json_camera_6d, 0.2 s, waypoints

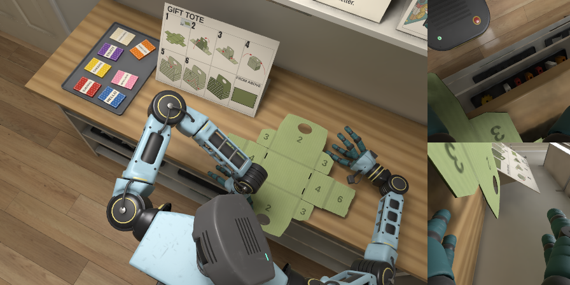R 422 -1 1154, -68 -66 33, -1 -44 -90, 112, tips 19 -66 131, 19 66 131, -19 66 131, -19 -66 131. L 54 175 1161, -25 34 91, -60 -79 13, 112, tips 19 93 114, 19 -94 113, -19 -95 113, -19 94 113. Base. Camera 1929, 1 -42 -91
{"right": {"position": [0.422, -0.001, 1.154], "rotation": [-0.735, 0.611, -0.294, -0.010, -0.443, -0.896], "gripper": 0.112, "thumb": [0.019, -0.066, 0.131], "index": [0.019, 0.066, 0.131], "middle": [-0.019, 0.066, 0.131], "ring": [-0.019, -0.066, 0.131]}, "left": {"position": [0.054, 0.175, 1.161], "rotation": [-0.762, 0.509, -0.399, -0.596, -0.793, 0.127], "gripper": 0.112, "thumb": [0.019, 0.093, 0.114], "index": [0.019, -0.094, 0.113], "middle": [-0.019, -0.095, 0.113], "ring": [-0.019, 0.094, 0.113]}, "base": [0.000, 0.000, 0.000]}

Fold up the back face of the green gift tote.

{"right": {"position": [0.391, -0.021, 1.163], "rotation": [-0.736, 0.609, -0.294, -0.011, -0.445, -0.896], "gripper": 0.112, "thumb": [0.019, -0.066, 0.132], "index": [0.019, 0.066, 0.131], "middle": [-0.019, 0.066, 0.131], "ring": [-0.019, -0.066, 0.131]}, "left": {"position": [0.054, 0.175, 1.161], "rotation": [-0.763, 0.509, -0.399, -0.596, -0.793, 0.127], "gripper": 0.112, "thumb": [0.019, 0.093, 0.113], "index": [0.019, -0.094, 0.113], "middle": [-0.019, -0.094, 0.113], "ring": [-0.019, 0.094, 0.113]}, "base": [0.000, 0.000, 0.000]}
